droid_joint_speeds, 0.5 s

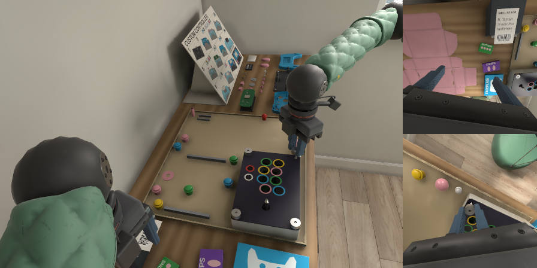R joints 89 45 -88 122 -91 91 -159, 634 -116 891, 0 0 -100, -83 56 -1, 22. L joints 106 62 -94 105 100 -98 43, 742 394 1043, 0 0 -100, 0 -100 0, 110. Torso joints 550. Base. Camera 514 461 1447, 46 -61 -65, -84 -52 -11

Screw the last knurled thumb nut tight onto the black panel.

[-0.01, 0.00, 0.00, 0.01, -0.01, -0.01, 0.00, 1.00, 0.00, 0.00, 0.00, 0.00, 0.00, 0.00, 0.00, 0.00, 0.000, 0.000, 0.000, 0.000]
